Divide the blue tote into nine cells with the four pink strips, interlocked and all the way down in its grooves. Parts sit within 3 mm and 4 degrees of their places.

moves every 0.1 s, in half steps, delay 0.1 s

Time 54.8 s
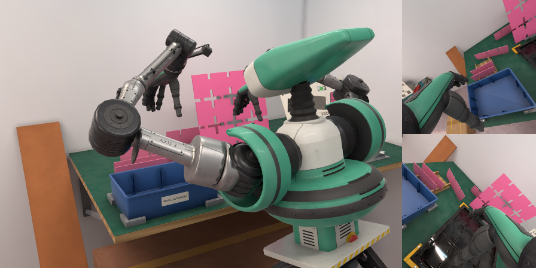C516 R538585592501600500437501578096t515488623i521606624m504606625r487607622l472604602e628568600 L473565540500600499563500423096t515512623i521394624m504394625r487393622l472396602e454554452

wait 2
Ri501500500r500489501l500498501
Ri502500500m501500500r500458494l502476507
Rm502500500r502436467l506446496
Rm502500500r503449447l507439468
Ri501500500r502476456l504462454
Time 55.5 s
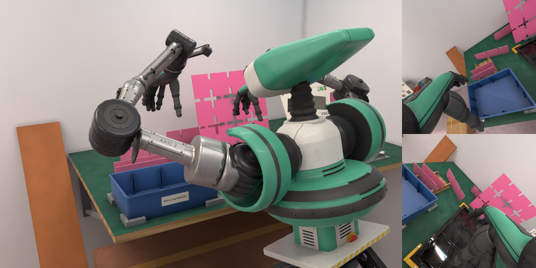C516 R538585592501600500437501578096t515488623i523605624m505606625r488563614l474578609e628568600 L473565540500600499563500423096t515512623i521394624m504394625r487393622l472396602e454554452

Rl502488463
Rl500500483
Rr500501495l501500494
R500492498r500500498 L502492498e497502508
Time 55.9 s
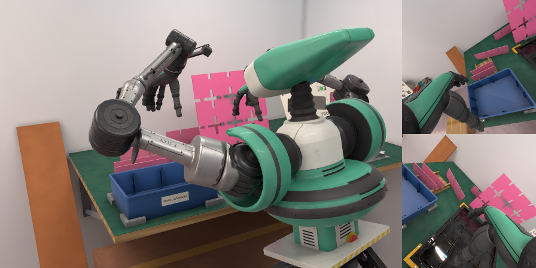C516 R538585592501600500437501578096t515488623i524605624m506606625r490539570l479539562e628568600 L473565540500600499563500423096t515512623i521394624m504394625r487393622l472396602e454554452

R502476498r500500498e491498503 L503476496e491506519
R503460496502500500500r500500499e488492502 L503460496502500502500e489500529
R503450496e488480498 L502450498e493490529
R502444498e490468496 L502444498e498482528
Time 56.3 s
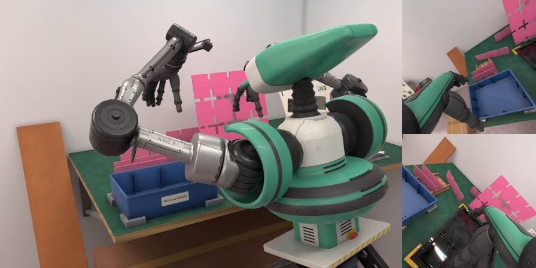C516 R538580592501600500437500578096t515488623i524605624m506606625r490540567l479539559e626567600 L474560539499600500563501422096t515512623i521394624m504394625r487393622l472396602e453555455

R500454500e493470495 L500454498e500480524
R498460502e497470493 L498460502e503482521
R498462502e499468494 L497462504498500500500e503482521
R498472502498500500500e501474494 L497472504e503490521
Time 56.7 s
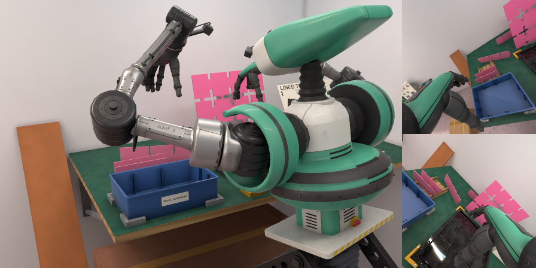C516 R538569592501600501437500578096t515488623i524605624m506606625r490540567l479539559e624560599 L474549539499600501563501422096t515512623i521394624m504394625r487393622l472396602e453551460

R498490502e501490496 L499490504e501506520
L500500502e500510514
R500502502
hold
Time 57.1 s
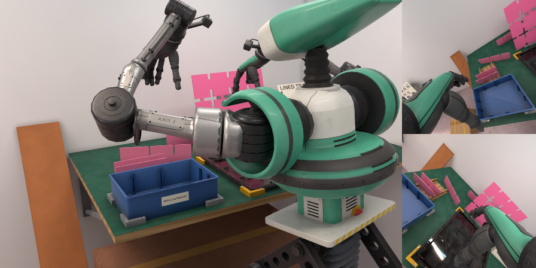C516 R538565592501600500437501578096t515488623i524605624m506606625r490540567l479539559e624557598 L474546540500600500563500422096t515512623i521394624m504394625r487393622l472396602e453550464

hold
hold
B500500503
B500499511
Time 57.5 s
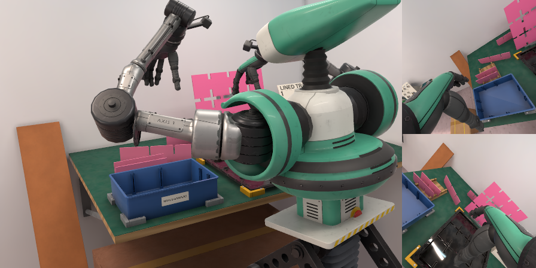C516 R537566592501600500437501578096t515488623i524605624m506606625r490540567l479539559e624557598 L473546540500600500563500422096t515512623i521394624m504394625r487393622l472396602e453551464

B500498520
B500498529
B501497537
B501496545
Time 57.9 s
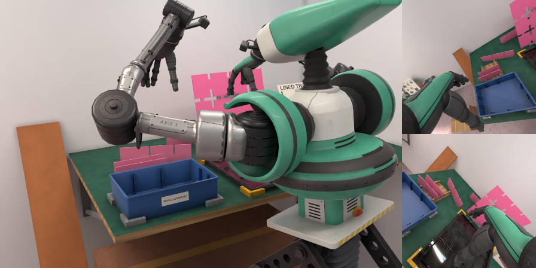C516 R532566591501600500433501574096t515488623i524605624m506606625r490540567l479539559e618557601 L471546535500600500567500426096t515512623i521394624m504394625r487393622l472396602e454551458

B501496553
B501496560
B501495566
B501494571
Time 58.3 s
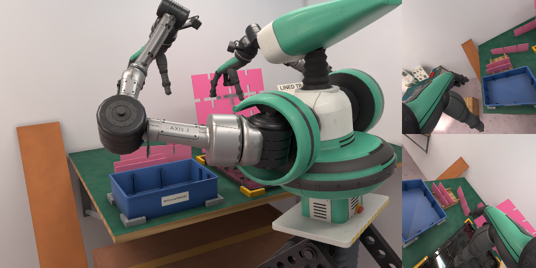C516 R517566584501600500422501563096t515488623i524605624m506606625r490540567l479539559e600557608 L465546520500600500578500437096t515512623i521394624m504394625r487393622l472396602e461551441

B501494576
B501494579
B501494581
B501493582
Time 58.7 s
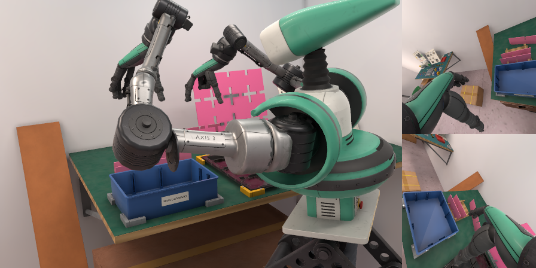C516 R498566571501600500410501544096t515488623i524605624m506606625r490540567l479539559e573557613 L462546497500600500590500456096t515512623i521394624m504394625r487393622l472396602e475551419

B501493582
B502494581
B502494579
B501494576
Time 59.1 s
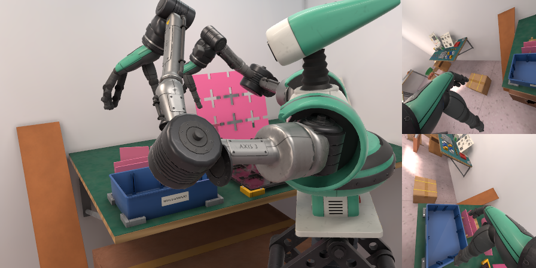C516 R480565552501600500402501520096t515488623i524605624m506606625r490540567l479539559e543557611 L464546471500600500598500480096t515512623i521394624m504394625r487393622l472396602e495551399

B501494572
B501495567
B501495561
B501496554
